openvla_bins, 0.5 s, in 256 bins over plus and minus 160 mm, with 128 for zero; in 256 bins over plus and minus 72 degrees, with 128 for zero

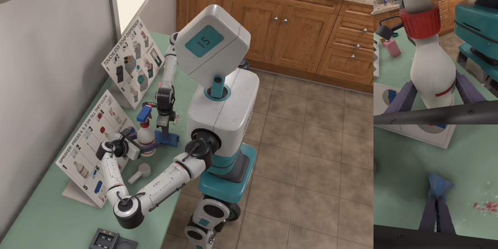R -100 48 1792, -2 65 76, 19 -74 64, 5. L -159 65 1636, 56 -14 82, 74 52 -42, 73. Base. Camera 1457, 3 -64 -76

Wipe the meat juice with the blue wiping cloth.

142 90 171 129 127 129 0 128 128 128 128 128 128 126 128 128 128
